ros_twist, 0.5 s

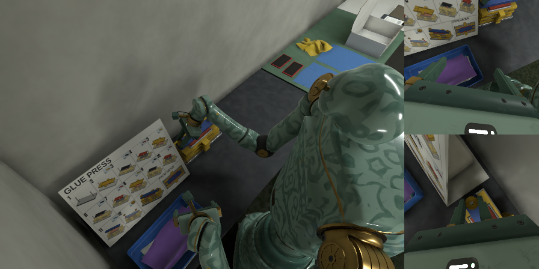R 540 -205 113, 40 29 -87, 60 -80 1, 27. L 400 109 214, 27 -57 -78, -90 -44 1, 110. Base. Camera 315 383 992, 13 -59 -80, -98 -21 0

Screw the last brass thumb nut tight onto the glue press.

right_twist: {linear: {x: -0.001, y: 0.002, z: 0.000}, angular: {x: 0.00, y: 0.00, z: -0.57}}
right_gripper: {position: 0.016}
left_twist: {linear: {x: 0.000, y: 0.000, z: 0.000}, angular: {x: 0.00, y: 0.00, z: 0.00}}
left_gripper: {position: 0.110}
cmd_vel: {linear: {x: 0.000, y: 0.000}, angular: {z: 0.000}}
